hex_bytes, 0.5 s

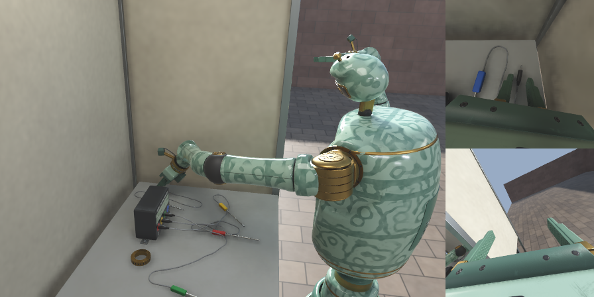R 416 247 1517, -99 7 9, 10 16 98, 110. L -220 703 1215, -56 79 25, 41 1 91, 28. Base. Camera 735, 1 41 91, 100 -3 0

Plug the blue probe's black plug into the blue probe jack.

8008008008008008000007FF7F88D9800800800BFD800800800
